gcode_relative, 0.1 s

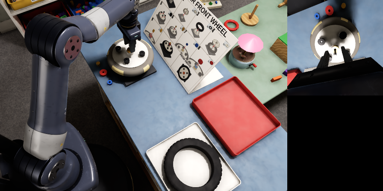R 517 297 132, -1 0 -100, 0 100 0, 41. Base. Camera 249 -266 843, 24 41 -88, 86 -51 0

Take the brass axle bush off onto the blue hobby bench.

G91 G1 X0.2 Y0.1 Z-3.6 A-0.1 B0.2 C0.0 S0.7
